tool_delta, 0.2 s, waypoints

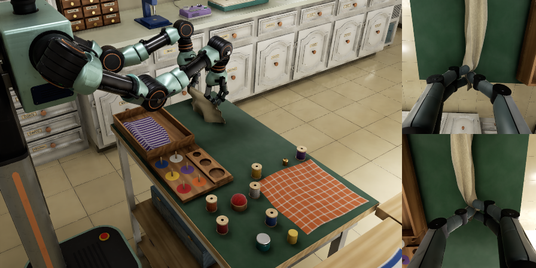R 35 725 1305, -9 99 12, 85 1 53, 0, tips 0 1 142, 12 14 145, -12 14 145. L -62 725 1460, 9 99 -13, -84 0 -54, 0, tips 0 4 145, 12 -7 147, -12 -9 145. Base. Camera 827, -1 56 83, 100 2 0

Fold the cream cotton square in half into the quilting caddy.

R500495497499500500500t500517489i500486494m500484493 L501505497501500500500t500477485i500522489m500516492 B459494501
